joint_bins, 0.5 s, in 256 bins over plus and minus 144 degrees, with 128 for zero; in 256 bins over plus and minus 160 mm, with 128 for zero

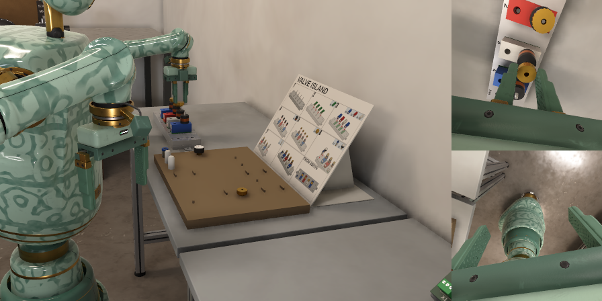R joints 142 86 -111 138 -117 128 -141, 311 -340 182, 0 0 -100, -50 -86 0, 110. L joints 117 111 -97 106 132 -127 156, 278 596 111, 0 0 -100, 90 44 0, 26. Torso joints 289. Base. Camera 531 -1057 520, -5 94 -34, 100 6 3

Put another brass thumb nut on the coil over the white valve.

128 128 128 128 128 128 128 255 128 128 126 128 126 131 126 3 128 128 128 128
